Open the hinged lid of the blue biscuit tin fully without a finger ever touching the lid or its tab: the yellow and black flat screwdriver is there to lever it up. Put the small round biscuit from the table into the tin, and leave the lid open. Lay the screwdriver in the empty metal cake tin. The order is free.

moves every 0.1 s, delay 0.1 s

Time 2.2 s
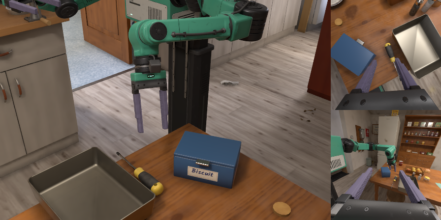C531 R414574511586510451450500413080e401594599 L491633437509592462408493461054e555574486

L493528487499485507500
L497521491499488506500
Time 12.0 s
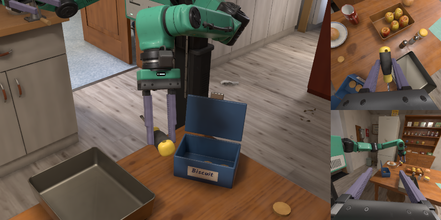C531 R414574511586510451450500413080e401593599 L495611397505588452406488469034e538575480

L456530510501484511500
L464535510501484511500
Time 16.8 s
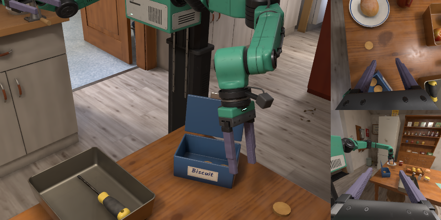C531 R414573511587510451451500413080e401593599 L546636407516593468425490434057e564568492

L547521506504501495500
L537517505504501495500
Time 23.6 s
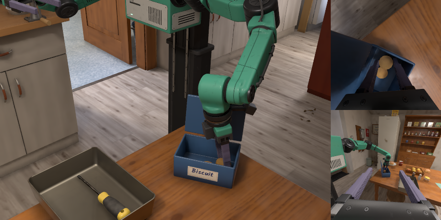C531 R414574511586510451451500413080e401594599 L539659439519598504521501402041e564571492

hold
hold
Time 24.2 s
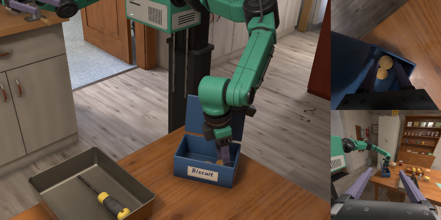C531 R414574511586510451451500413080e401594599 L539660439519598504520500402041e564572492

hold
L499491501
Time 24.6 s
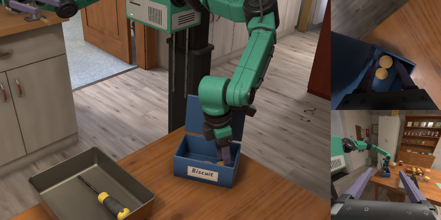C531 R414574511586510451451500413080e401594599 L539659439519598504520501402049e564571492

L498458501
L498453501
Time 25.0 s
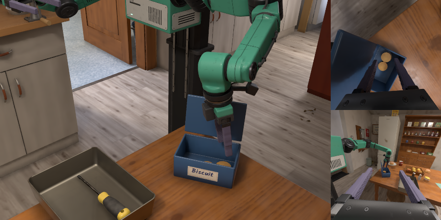C531 R414573511587510451451500413080e401594599 L538642438518598504520500402049e567566494

L498446501
L499450501
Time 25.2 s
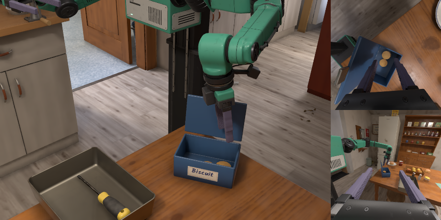C531 R414574511587510451451500413080e401594599 L538631438518598504520500402049e568564495

L499460501
L499474501
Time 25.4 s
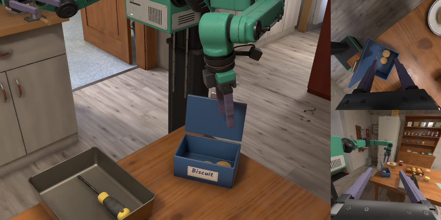C531 R414574511587510451451500413080e401594599 L537620438518598504520500402049e568564496

L500488501500500499500
hold
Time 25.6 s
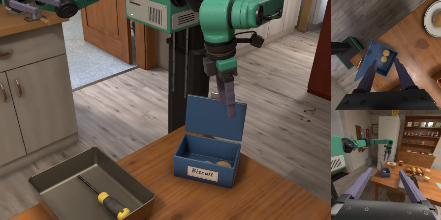C531 R414573511587510451451500413080e401594599 L537614438518598504520500402049e567564495

hold
hold
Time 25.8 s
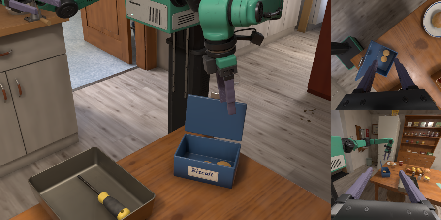C531 R414574511586510451451500413080e401594599 L537613438519598504520500402049e567564495

hold
hold
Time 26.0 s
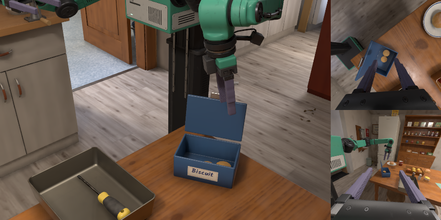C531 R414573511587510451451500413080e401593599 L537613438519598504520500402049e567564495

hold
hold
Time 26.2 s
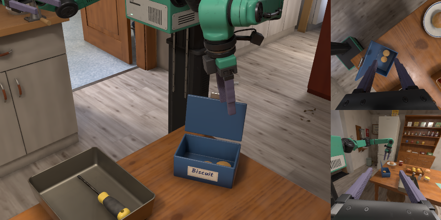C531 R414573511586510451451500413080e401594599 L537613438519598504520500402049e567564495

hold
hold
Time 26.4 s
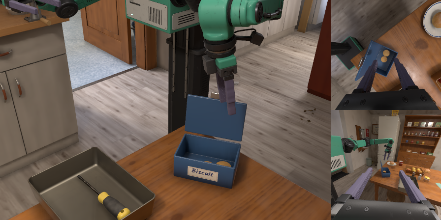C531 R414574511586510451451500413080e401594599 L537613438519598504520500402049e567564495

done
